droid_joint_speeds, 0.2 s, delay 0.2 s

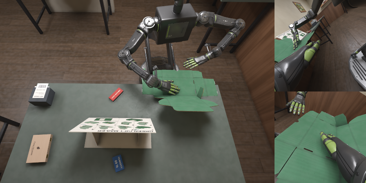R joints 72 47 -68 83 111 -75 -38, 486 -174 767, -23 8 -97, 29 96 1, 31, tips 55 103 75, 26 141 100, 6 158 96, -16 150 91, -40 124 84. L joints 53 77 -78 131 116 -32 -59, 293 136 715, 3 -35 -94, -12 93 -35, 30, tips 56 -104 75, 27 -143 97, 5 -154 102, -17 -144 98, -40 -123 85. Torso joints 227. Base. Camera 991 -486 1763, -45 9 -89, 18 98 1

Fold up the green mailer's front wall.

[0.01, 0.00, -0.02, 0.00, 0.01, 0.01, 0.00, 0.72, 0.000, 0.000, 0.000, 0.001, -0.017, 0.017, -0.001, -0.006, 0.008, -0.001, -0.014, 0.015, 0.000, 0.000, 0.000, 0.03, -0.65, -0.11, 0.00, -1.70, 0.10, 1.81, 0.68, 0.000, 0.000, 0.000, 0.000, 0.000, 0.000, 0.000, 0.000, 0.000, 0.000, 0.000, 0.000, 0.000, 0.000, 0.000, -0.001, 0.000, 0.000, 0.00]
